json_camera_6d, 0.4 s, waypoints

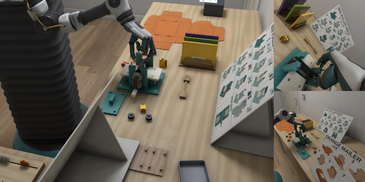R 15 -131 1136, -8 95 32, 96 15 -22, 37, tips 15 21 124, 24 73 125, 6 73 126, -10 40 66, -21 39 60. Base. Camera 720, -1 -79 -61
{"arm": {"position": [0.015, -0.131, 1.136], "rotation": [0.252, -0.289, 0.923, 0.964, 0.152, -0.216], "gripper": 0.037, "thumb": [0.015, 0.021, 0.124], "index": [0.024, 0.073, 0.125], "middle": [0.006, 0.073, 0.126], "ring": [-0.010, 0.040, 0.066], "little": [-0.021, 0.039, 0.060]}, "base": [0.000, 0.000, 0.000]}

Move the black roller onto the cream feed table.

{"arm": {"position": [0.015, -0.112, 1.152], "rotation": [0.250, -0.290, 0.924, 0.965, 0.151, -0.213], "gripper": 0.038, "thumb": [0.015, 0.020, 0.124], "index": [0.024, 0.073, 0.125], "middle": [0.006, 0.073, 0.125], "ring": [-0.010, 0.040, 0.066], "little": [-0.021, 0.039, 0.060]}, "base": [0.000, 0.000, 0.001]}
